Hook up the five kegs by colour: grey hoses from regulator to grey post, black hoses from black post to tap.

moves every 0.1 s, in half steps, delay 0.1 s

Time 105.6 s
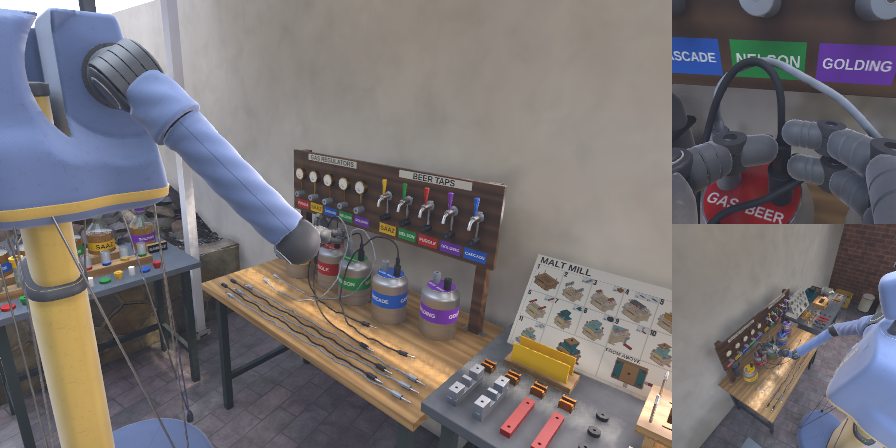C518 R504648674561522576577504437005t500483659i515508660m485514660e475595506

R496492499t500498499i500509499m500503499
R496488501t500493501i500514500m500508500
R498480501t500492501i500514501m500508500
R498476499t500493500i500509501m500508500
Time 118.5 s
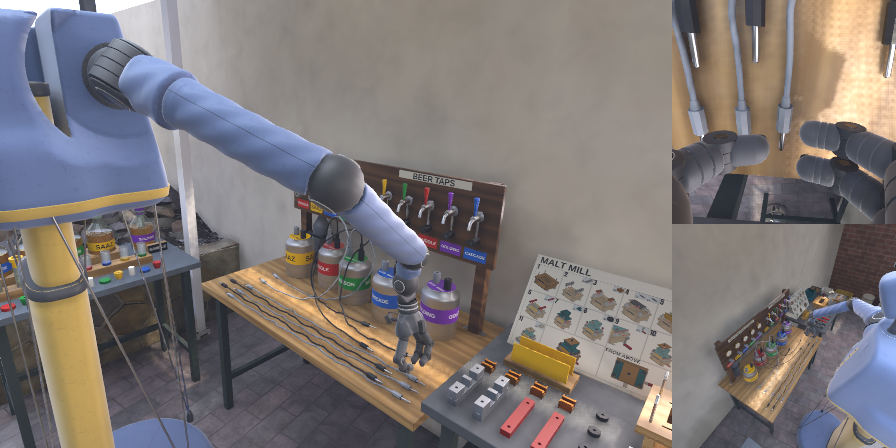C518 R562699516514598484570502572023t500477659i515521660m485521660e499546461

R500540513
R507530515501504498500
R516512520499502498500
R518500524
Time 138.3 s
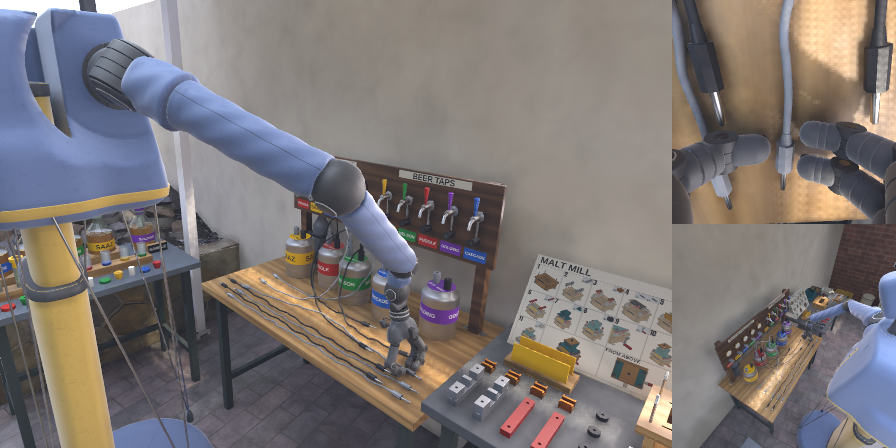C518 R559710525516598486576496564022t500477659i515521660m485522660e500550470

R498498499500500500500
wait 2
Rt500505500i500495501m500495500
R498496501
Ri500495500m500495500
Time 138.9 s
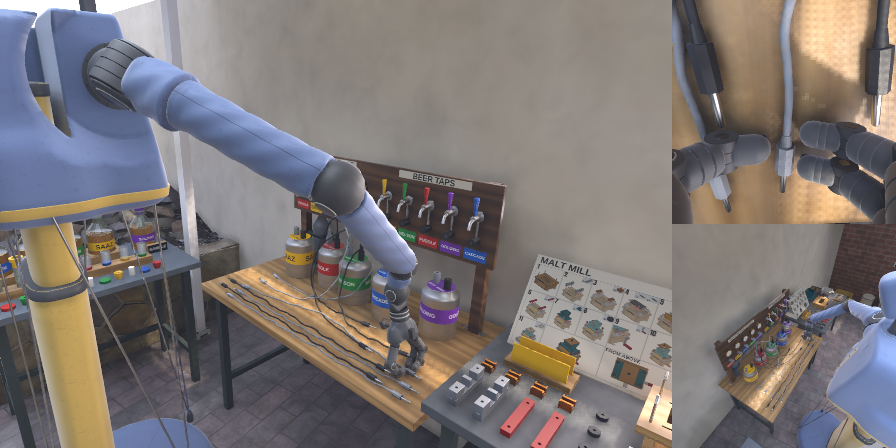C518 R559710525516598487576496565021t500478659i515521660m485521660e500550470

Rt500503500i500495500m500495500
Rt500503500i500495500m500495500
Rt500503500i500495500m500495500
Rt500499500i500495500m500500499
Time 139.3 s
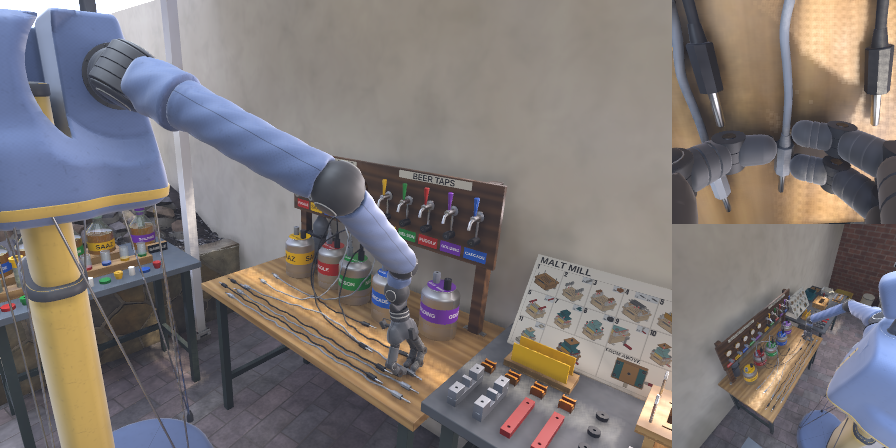C518 R559710525516598487576496565010t500483659i515514660m485515660e500550470

Rt500498499i500495500m500501499
Ri500494499
Ri500494500
Rt500502500i500499500
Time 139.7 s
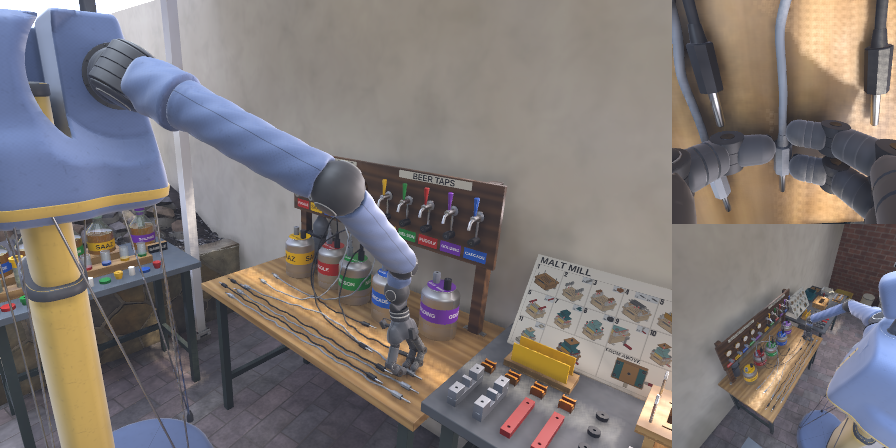C518 R559710525516598487576496565010t500481659i515510660m485515660e500550470

Rt500511495i500493496m500492497
Rt500520489i500487491m500485492
Rt500524484i500482488m500480489
Ri500481487
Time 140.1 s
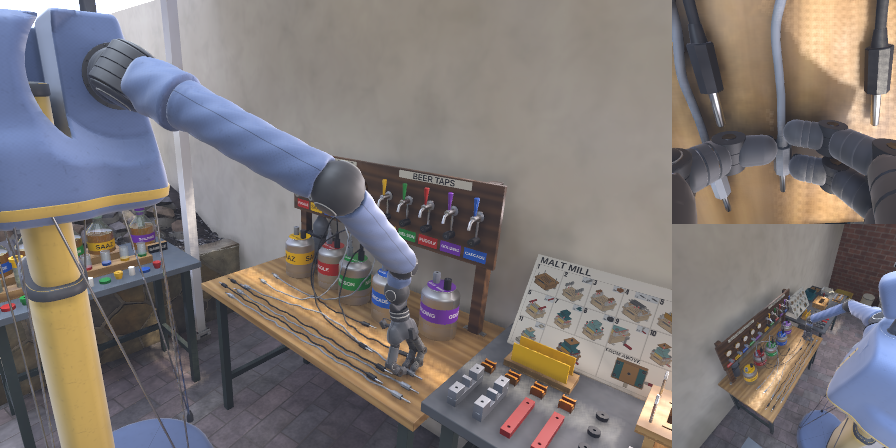C518 R559710525516598487576496565007t500483658i515509660m485515660e500550470

Rt500523484
Rt500523484m500480489
hold
Ri500480487m500479488
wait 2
R498462501
R497426503501502502500e507460475
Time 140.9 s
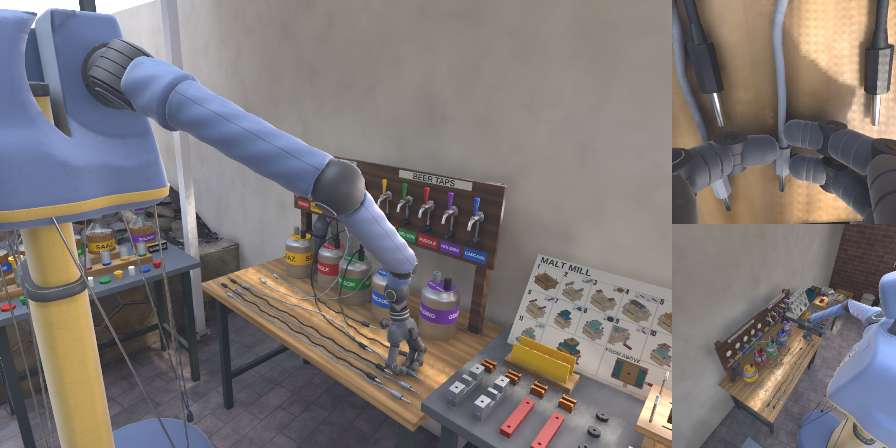C518 R559710525516598486576496565006t500484659i515508660m485515660e500550470

R495398510506508505500e509446468
R490386522511516509500t500524483e506448465
R486394536522528516500e502460466
R481414548529540520500
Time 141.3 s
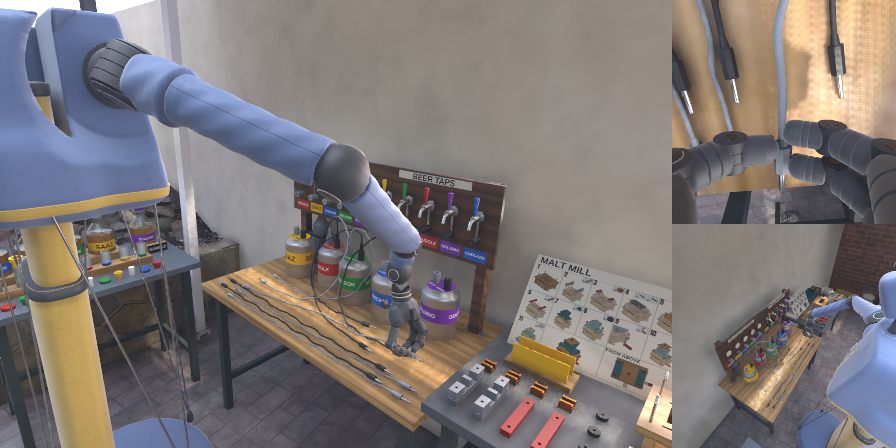C518 R558690528513599490580496560006t500484659i515508660m485515660e501539461

R480426552534544521500
R478430553537544518500
R478430553538544514500
R476428551539544511500
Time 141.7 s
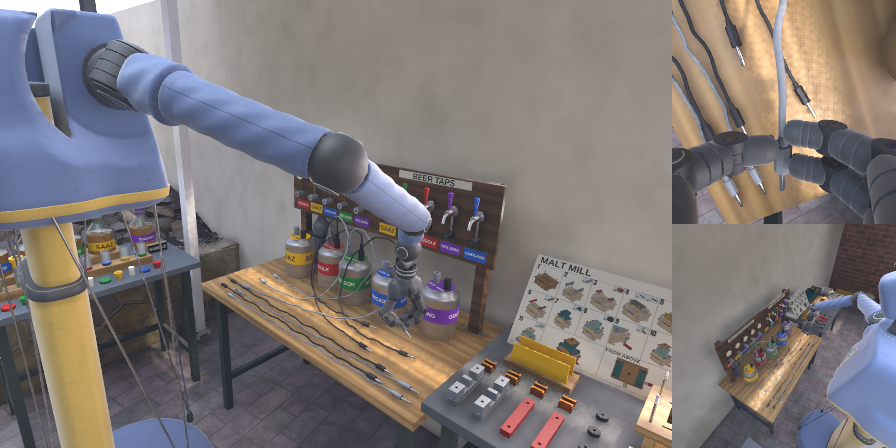C518 R553674539499599512595497530006t500484659i515508660m485515661e499533451

R474428552542544508500
R474428554543544504500e464476427
R474430554544542499500e463474432
R472430554545542497500
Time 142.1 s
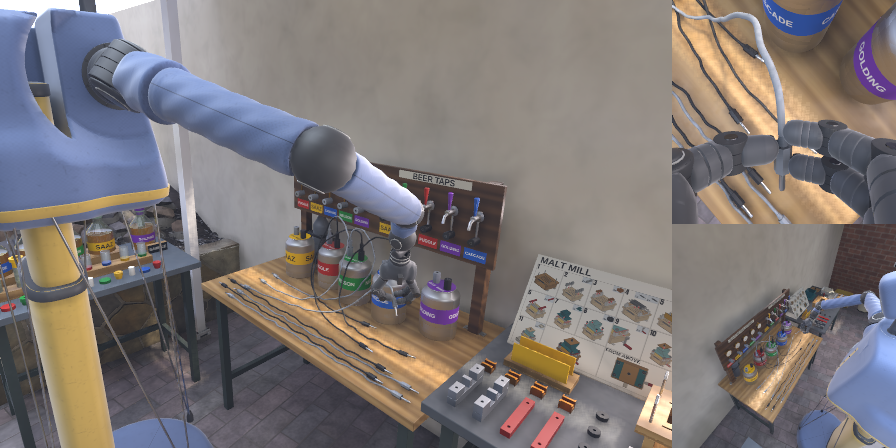C518 R548659551503592540600498497006t500484659i515508660m485515661e492528436

R471430557544544493500
R471432557543544489500
R470434559542544485500
R468440560541544483500
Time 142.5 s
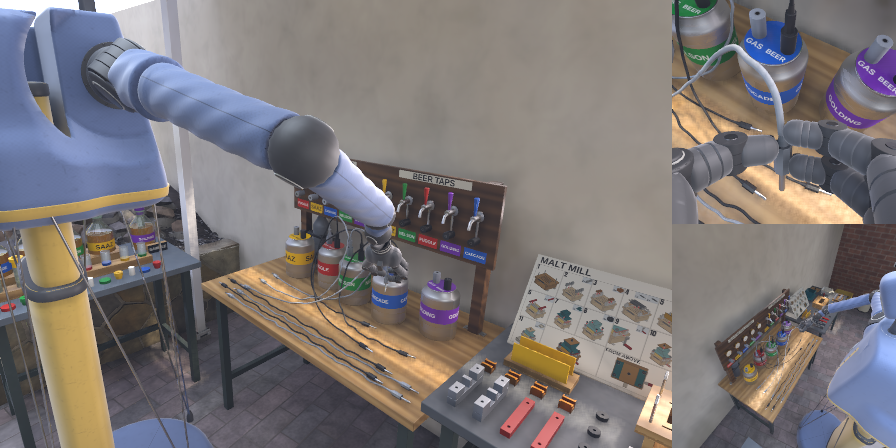C518 R543644564524576561593500464006t500484659i515508660m485515661e484524424

R466448567540544480500
R466458569537542476500e497572526
R468474566532538476500e501594544
R471488563526534475500
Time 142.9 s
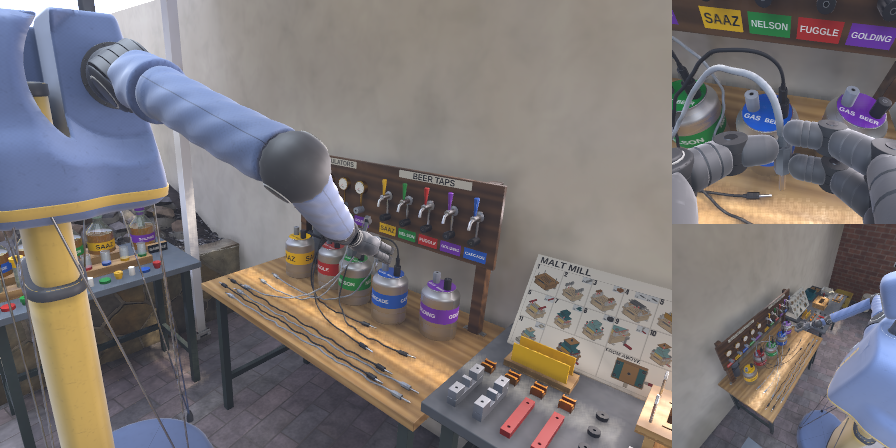C518 R538632579553552566577501437006t500484659i515508660m485515661e482532424

R477498561522532477500
R493504567519530480500e497628595
R507510577515526481500e498622611
R519512584512522484500e495610614
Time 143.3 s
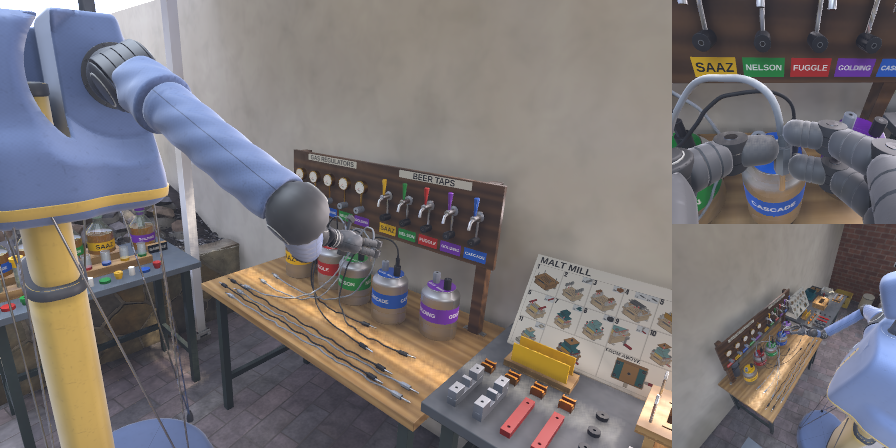C518 R535630592574533559561503421006t500484659i515508660m485515661e482558440

R538516585507516488500
R555514578504510493500
R555512565
R540508542e509512543
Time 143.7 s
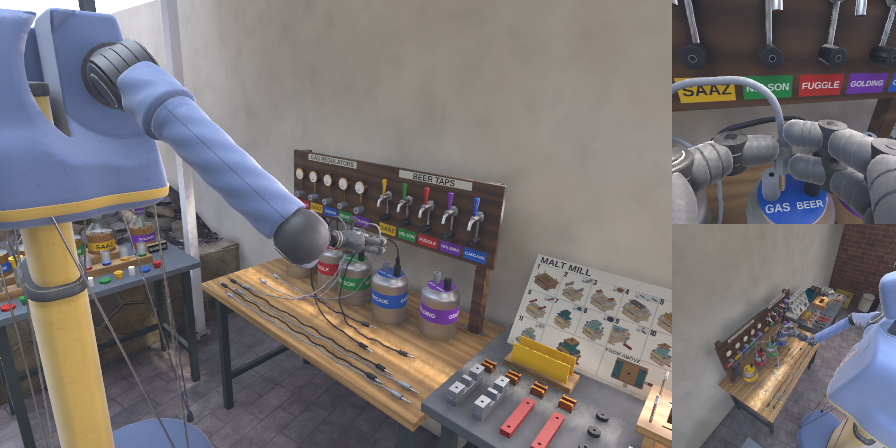C518 R544634610583523551552502415006t500484659i515508660m485515661e481576462

R519502521e509502522
Re504500507
R494498500500500500500
hold
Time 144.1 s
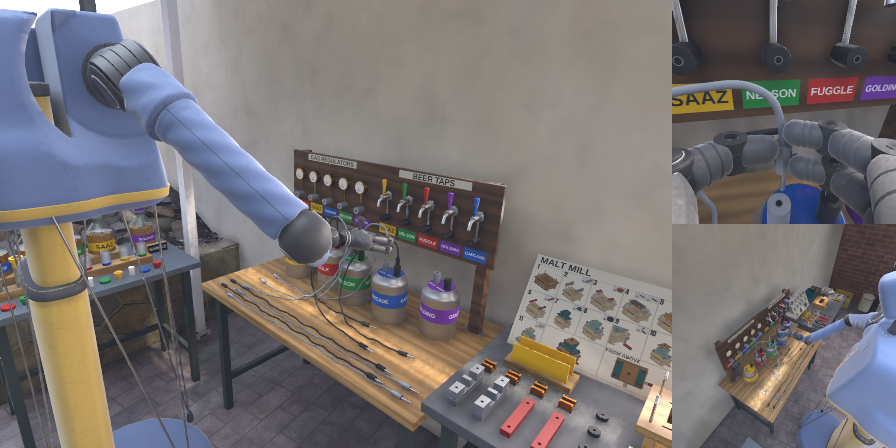C518 R550635616583522551552502414006t500484659i515508660m485515661e483578468

hold
hold
R499514502501500502500
R499528504501500504500
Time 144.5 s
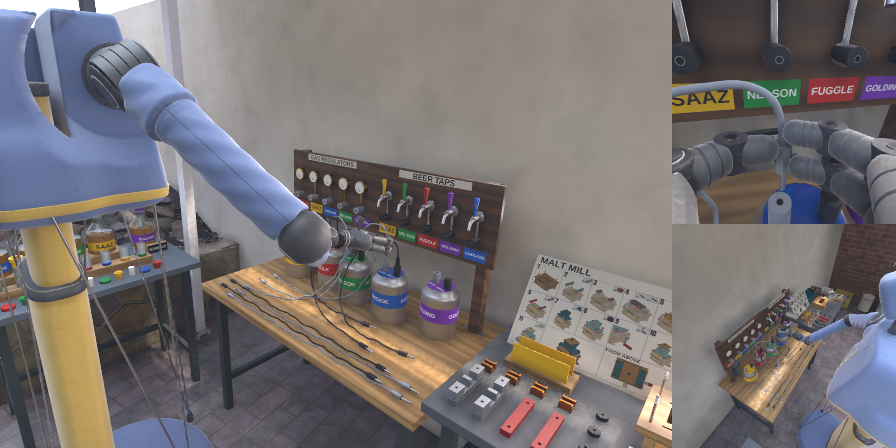C518 R549635616583522551552503414006t500484659i515508660m485515661e483578468

R499524502
R498514501
R498508499
R498506499
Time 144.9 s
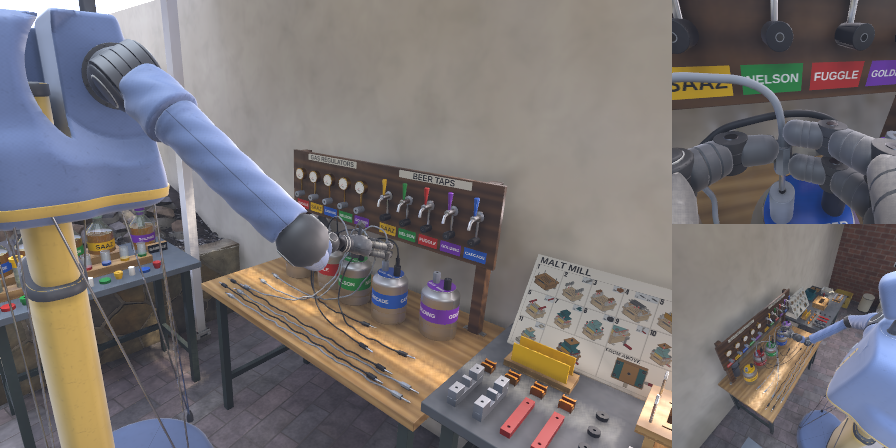C518 R550641617583523551552504414006t500484659i515508660m485515661e481580469

hold
R496500501
Re505494503
hold
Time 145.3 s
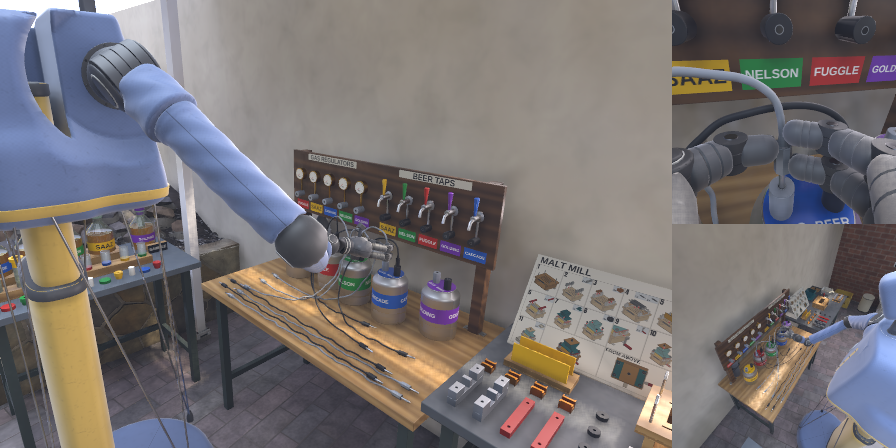C518 R550642617583523551552504414006t500484659i515508660m485515661e481581469

hold
R498504499
R498512499
R496518499
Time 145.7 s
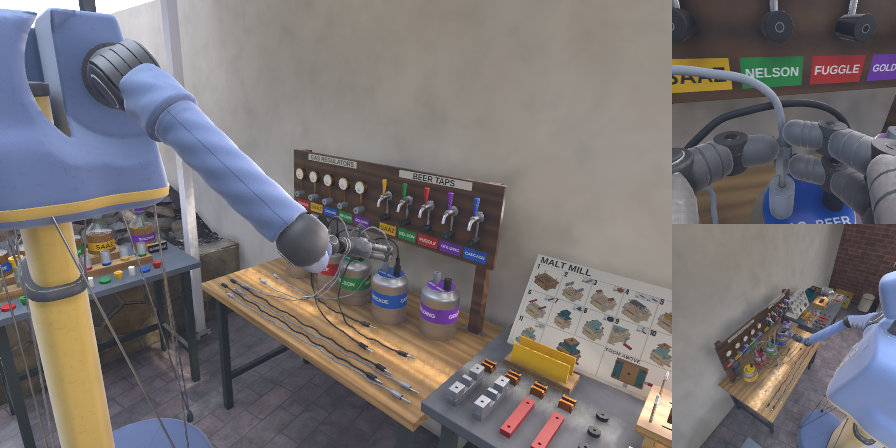C518 R550643617583523551552504414005t500484659i515508660m485515661e481580470

R496524499
R498524501
R496528501
R496530501
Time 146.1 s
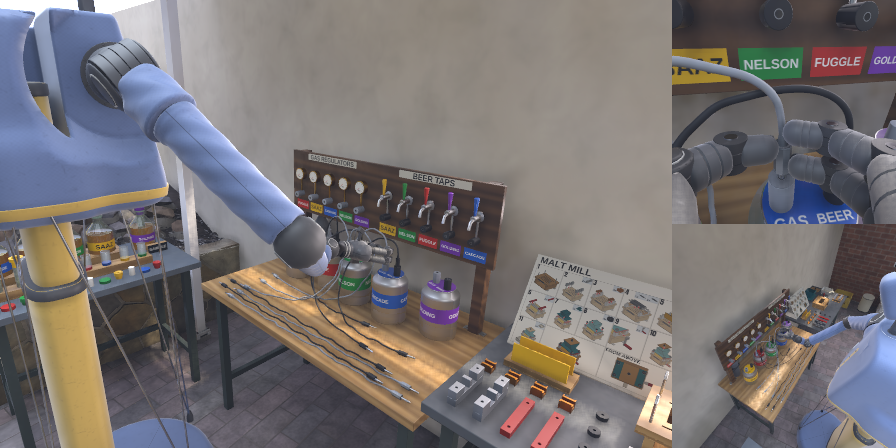C518 R550646616583523551552504414006t500484659i515508660m485514660e480582470

R498522501
R498512499
hold
R498506499
R498500499e504494501
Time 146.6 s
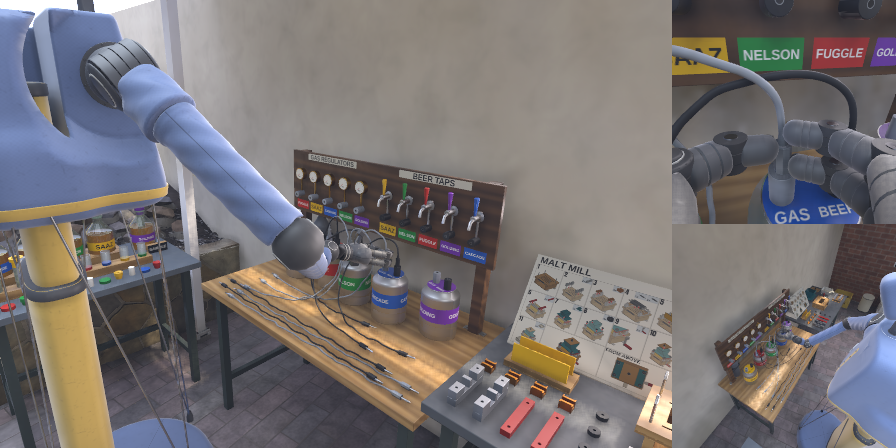C518 R550648617583523551552504414006t500484659i515508660m485515660e479583471

hold
hold
hold
R496498501t500522485i500483489m500481489
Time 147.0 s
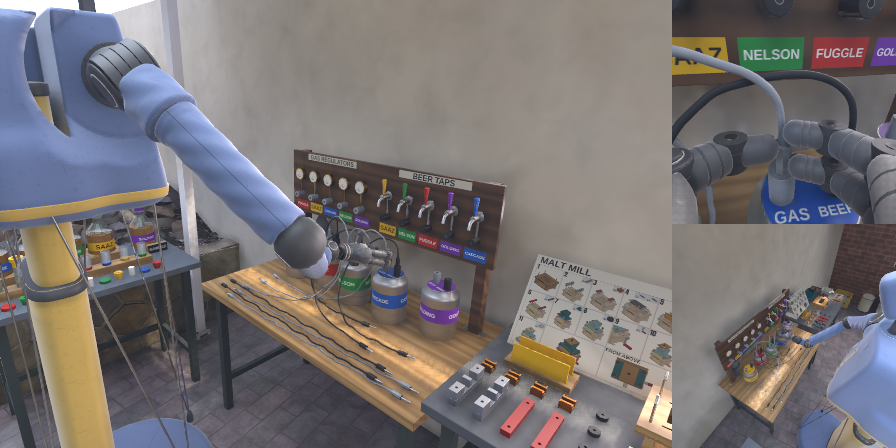C518 R550648616583523551552504414006t500484659i515508660m485514661e480582471

R496496501t500511492i500494494m500491494
R498494501t500498499i500508499m500503498
R498490501t500493501i500513500m500507500
R498480499t500492501i500514501m500508500
R498472499t500493500i500509501
R496468501t500498499i500503500m500502500
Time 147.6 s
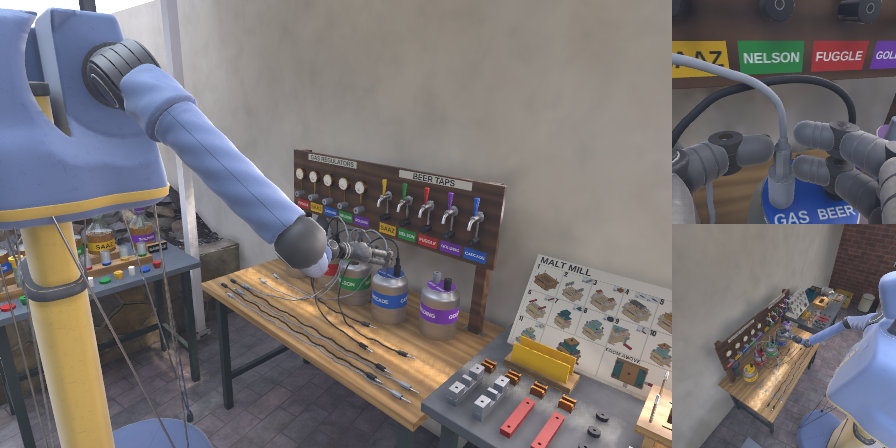C518 R550647616583523551551504414018t500479660i515519660m485519660e480582470

R496470501
R496480501i500499500
hold
hold
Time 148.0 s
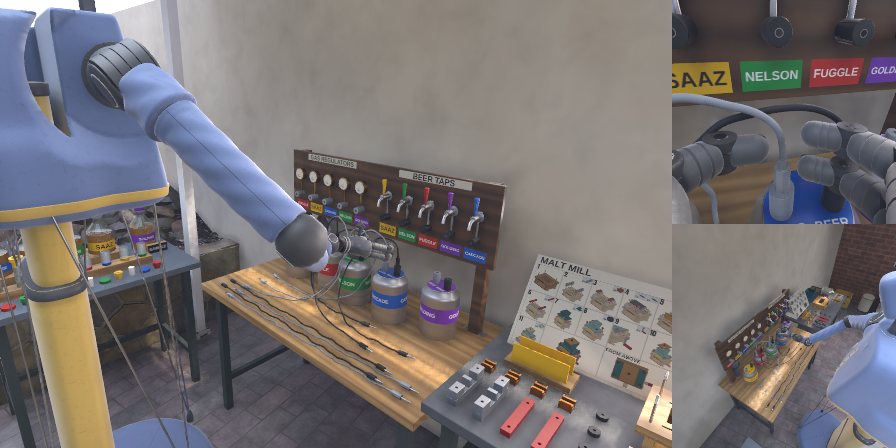C518 R549641616583523551552504414023t500477659i515522660m485522660e481580469

hold
R463494480e499496482
R425492458e490494461
R400492445499494502500e484486440
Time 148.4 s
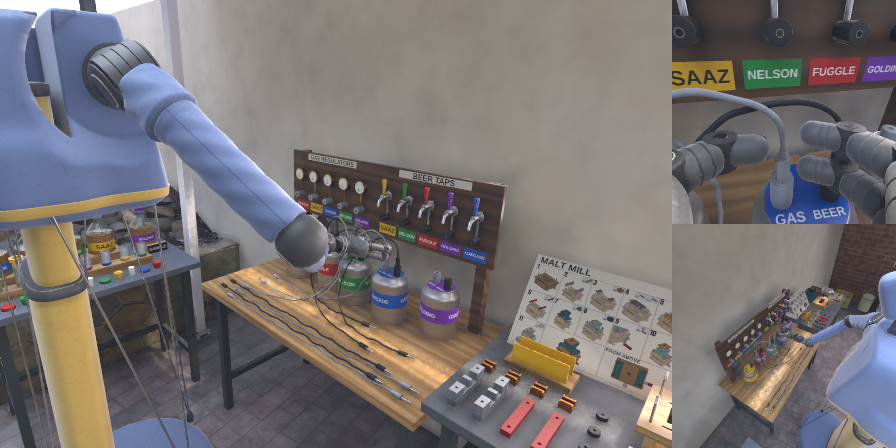C518 R544641613583524551552504414023t500477659i515522660m485522660e481580467

R393492442496486507500
R404492452489474514500e491444400
R423492465482462518500e506410394
R433494472479454521500e522380406
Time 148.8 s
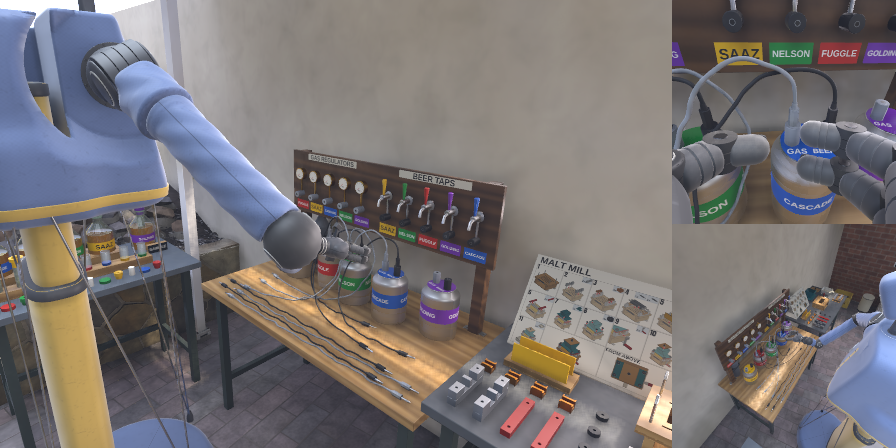C518 R523640602573533560563503422023t500477659i515522660m485522660e478573451

R438494475477452521500e529370422
R439494477473450523500
R437496479469446522500
R435496480466444519500
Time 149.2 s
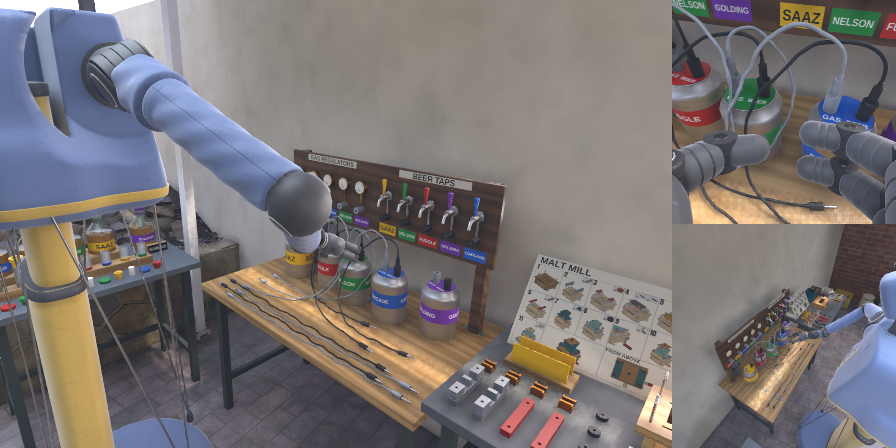C518 R509640598543554573585502448023t500477659i515522660m485522660e483550435

R436498488463444515500
R437502498460444512500
R439506512459442508500
R440510522459444504500e554500590
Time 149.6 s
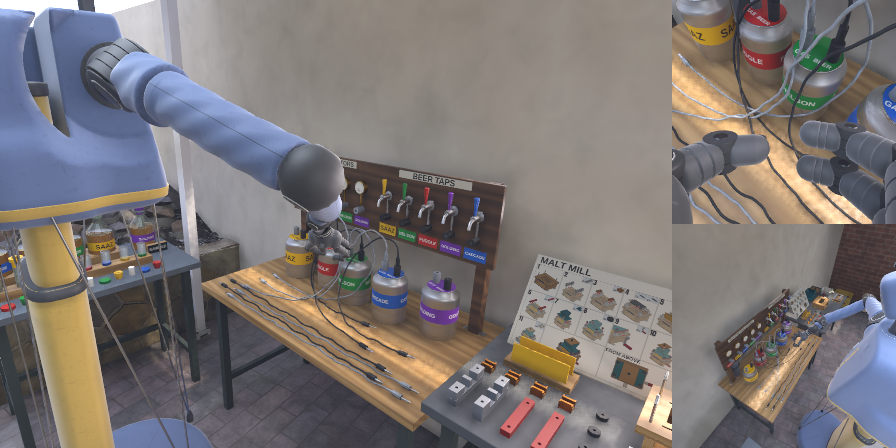C518 R495641595508575565599501487023t500477659i515522660m485522660e488537435

R441512532460444499500
R443514540459444496500
R445516546462446491500
R445516546465448488500
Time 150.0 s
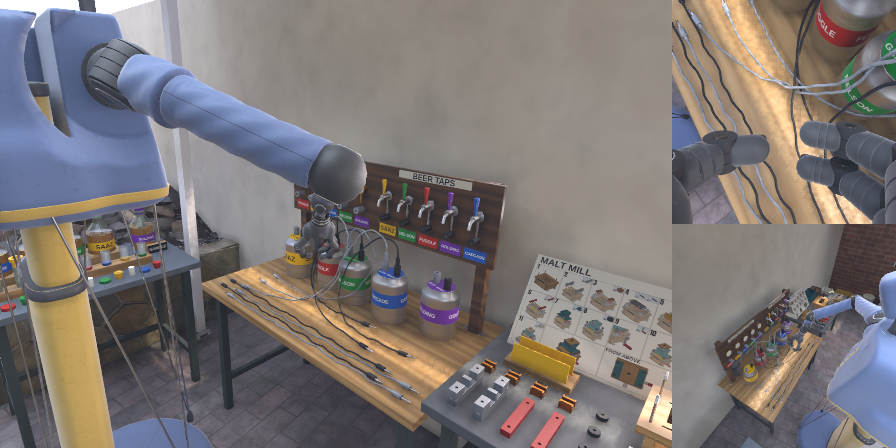C518 R482646602488590541596500528023t500477659i515522660m485522660e500540458

R445516546466448483500
R445516546467450481500e529510673
R443518546470450478500e519504674
R443518546474450475500e511494674
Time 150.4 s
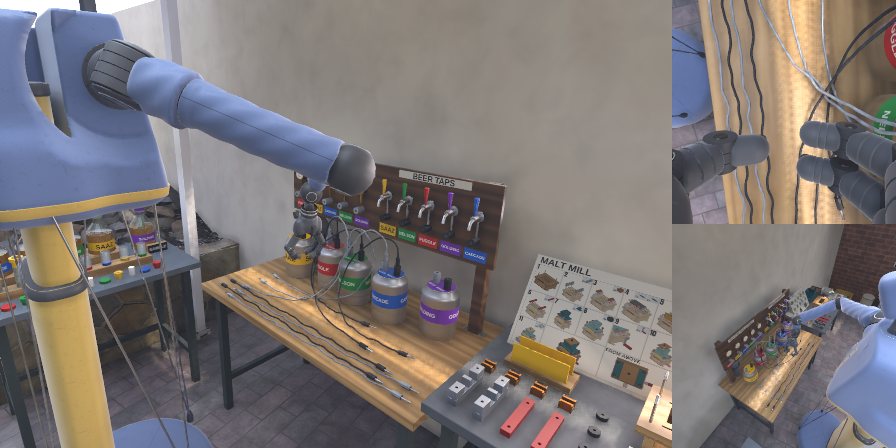C518 R471650611489598515578499562023t500477659i515522660m485522660e507544492

R441518547475448474500e504478680
R441518547479444471500e492480676
R440520545485442471500e481480660
R437522546489440476500e478458657
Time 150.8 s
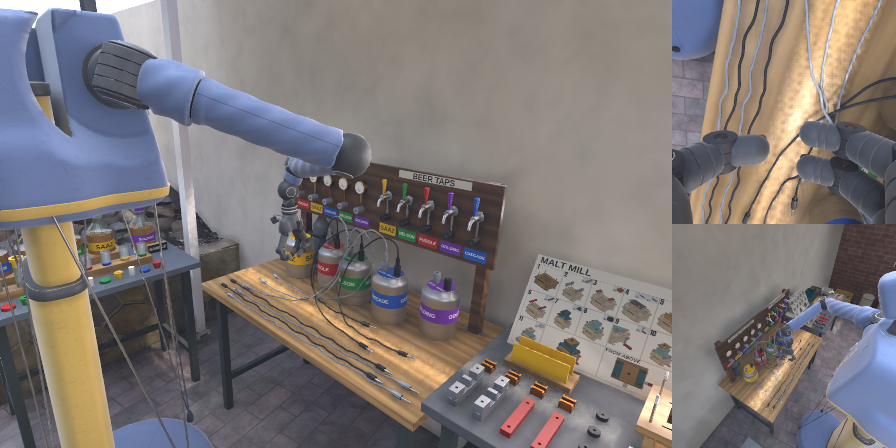C518 R459655621507600499547498588023t500477659i515522660m485522660e508541529

R439520546494438479500e475462633
R438520544497436484500
R439522541499436490500
R441522541501436496500
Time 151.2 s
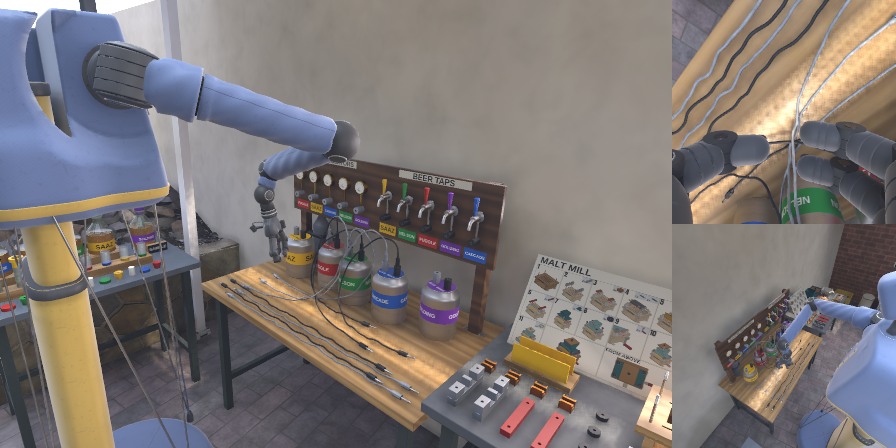C518 R446661631521598502500498600023t500477659i515522660m485522660e502536558

R442522543502434499500
R444520542502436501500e490508516
R444522542501436502500e491504517
R444520544501434502500e490506516
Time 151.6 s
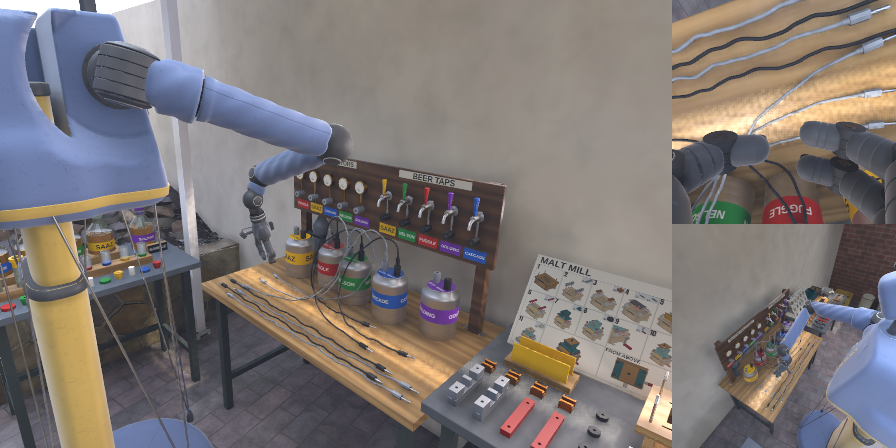C518 R434666640518598513452497587023t500477659i515522660m485522660e497539566

R444520544501434502500e491508513
R446522541502434501500e492502515
R444522542501434504500e491498519
R444520544501434504500e485498527
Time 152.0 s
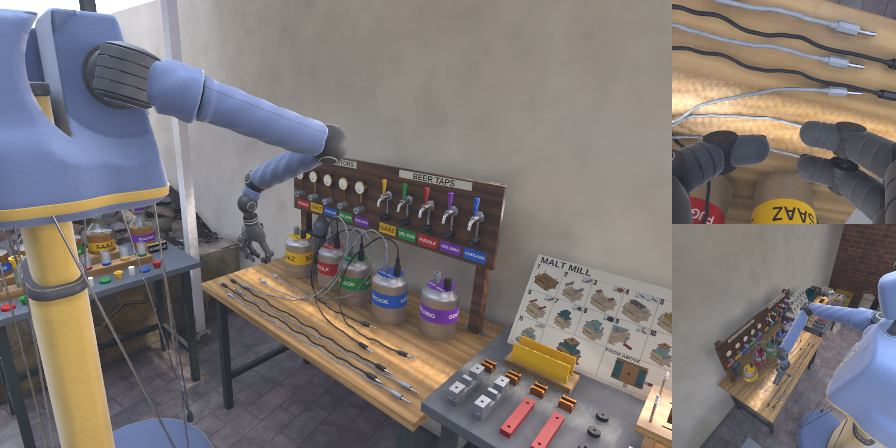C518 R422672650509598520415497552023t500477659i515522660m485522660e494540572

R447520545501434504500e483496532
R446520543501434502500e480494537
R446520543501436502500e473496544
R444522544499434502500e467494552
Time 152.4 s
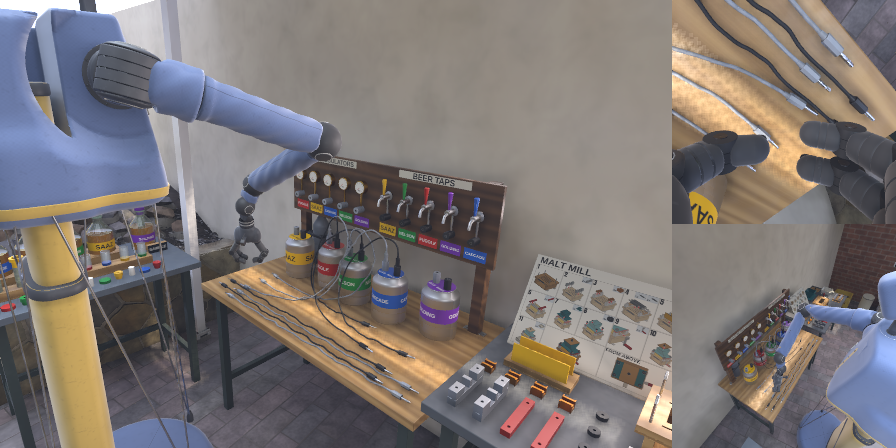C518 R410677659497598521400496504023t500477659i515522660m485522660e489539581

R444520544499434502500e463490557
R445520546501434502500e454490564
R446530543501436502500e448496564
R446546543499436502500e436512565
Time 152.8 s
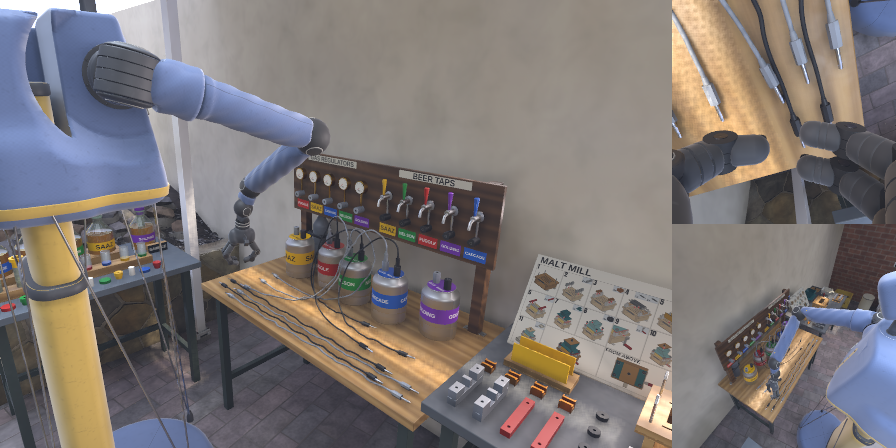C518 R398683669486598515411494455023t500477659i515522660m485522660e480537595

R455562537498446501500e439550539
R475574520500470500500e455572509
R489564505502488499500
R498530499502498499500
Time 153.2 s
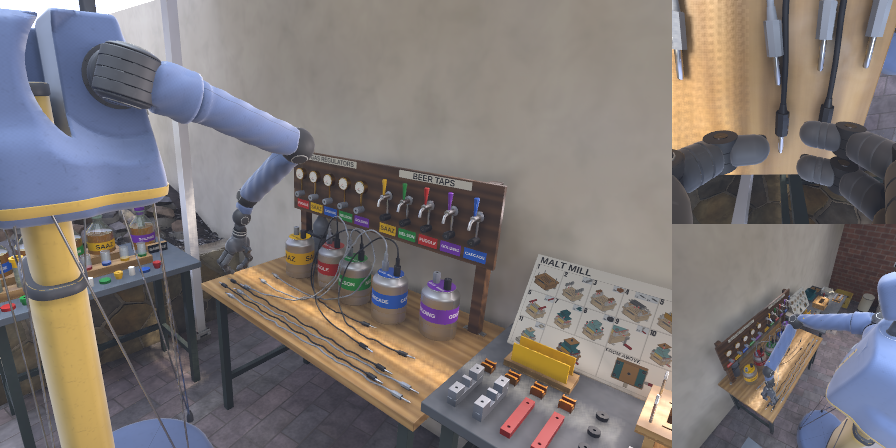C518 R390697675481598508430492429023t500477659i515522660m485522660e467546604

hold
hold
R498498501
R498510501
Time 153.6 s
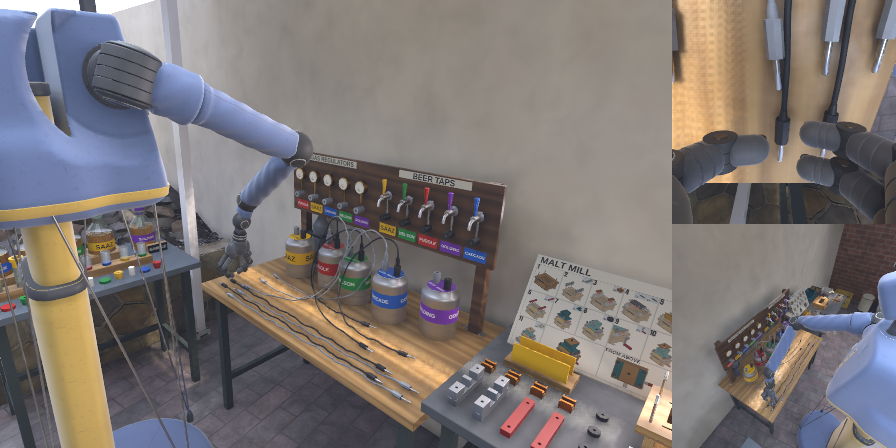C518 R390699675481598509430493429023t500477659i515522660m485522660e466549604

R498532499500502500500
R498546499e485556479
R498544499e486560473
R499532498502502499500
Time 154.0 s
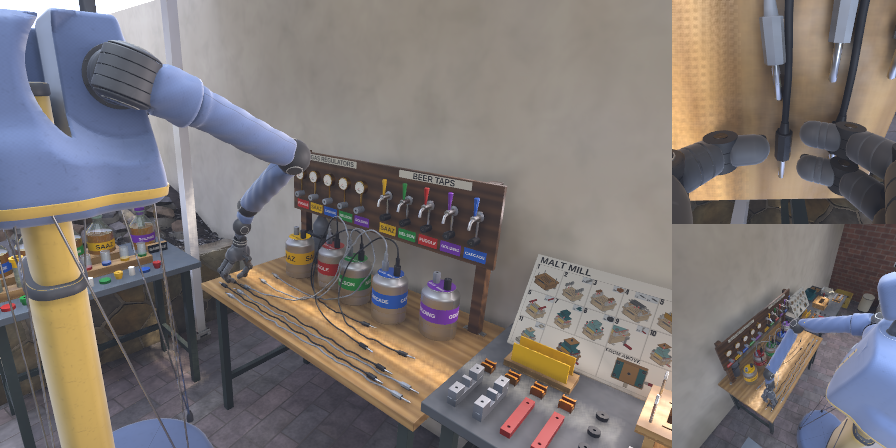C518 R390707675480598509430492429023t500477659i515522660m485522660e464555602

R498514501
hold
hold
Rt500505500i500496500m500495500
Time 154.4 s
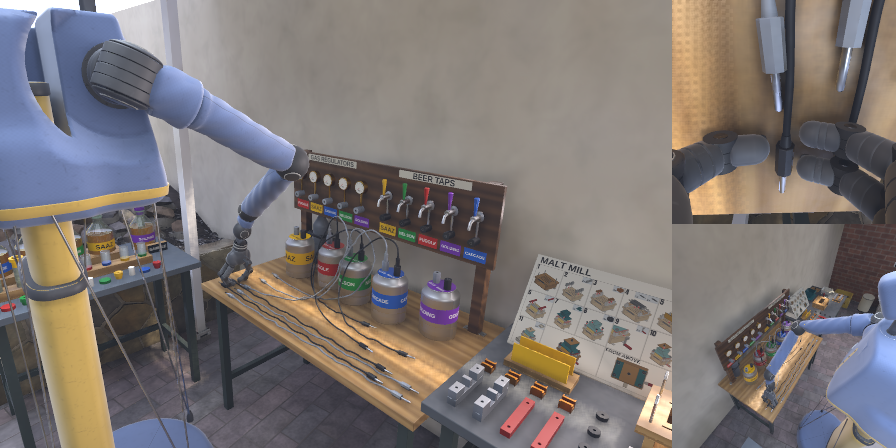C518 R390710675480598510429493430023t500477659i515521660m485522660e463560600

hold
Ri500496500m500495500
Rt500503500i500496501m500495500
Rt500503500i500496501m500495500
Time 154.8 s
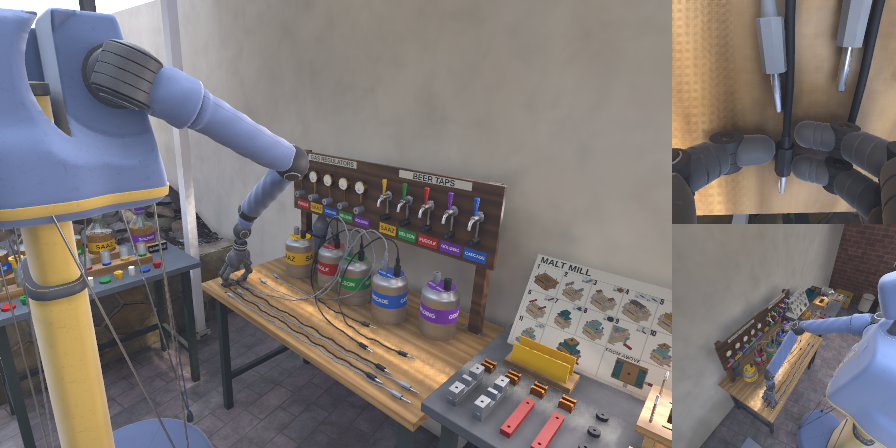C518 R390710675480598510429493430014t500481659i515517659m485517660e462560600

R498498501t500503500i500496501m500495500
Rt500498500i500496501m500501500
Ri500495501
Ri500495500
